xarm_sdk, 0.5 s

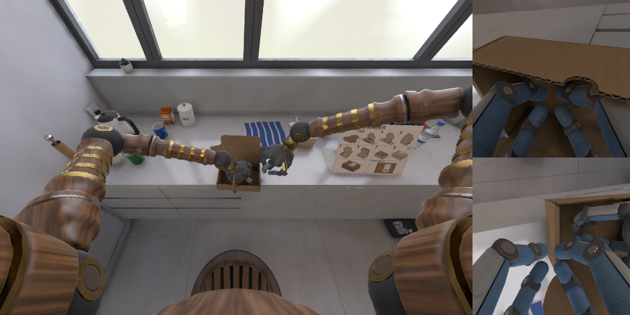R 576 -167 139, 3 29 -95, 77 60 21, 19, tips 0 -20 179, 19 0 179, 0 19 179, -19 0 179. L 595 -58 34, 24 -42 -88, -60 65 -47, 23, tips 0 22 179, 21 0 179, 0 -21 179, -21 0 178. Base. Head 0 52. Camera 113 -1 827, 62 0 -79, 0 -100 0
right.set_servo_cartesian([576.4, -166.5, 139.2, 167.4, -12.0, 130.5])
right.set_gripper_position(84)
right.move_thumb(0.0, -19.7, 179.1)
right.move_index(19.1, 0.2, 178.8)
right.move_middle(0.1, 19.1, 178.7)
right.move_ring(-18.9, -0.1, 178.7)
left.set_servo_cartesian([594.8, -57.9, 34.3, -151.7, -5.5, -140.4])
left.set_gripper_position(102)
left.move_thumb(0.0, 21.8, 178.8)
left.move_index(21.1, -0.3, 178.6)
left.move_middle(-0.3, -21.3, 178.6)
left.move_ring(-21.4, 0.3, 178.5)
base.move(0.0, 0.0, 0.0)
head.move(0.0, 51.6)

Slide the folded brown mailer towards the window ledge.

right.set_servo_cartesian([574.7, -205.7, 184.4, 170.4, -9.3, 126.4])
right.set_gripper_position(130)
right.move_thumb(0.0, -26.7, 179.1)
right.move_index(26.7, 0.2, 178.8)
right.move_middle(0.1, 26.7, 178.7)
right.move_ring(-26.7, -0.2, 178.7)
left.set_servo_cartesian([605.1, -36.3, 32.9, -156.8, 14.4, -135.8])
left.set_gripper_position(149)
left.move_thumb(0.0, 28.6, 178.8)
left.move_index(28.0, -0.3, 178.6)
left.move_middle(-0.3, -28.1, 178.6)
left.move_ring(-28.2, 0.3, 178.5)
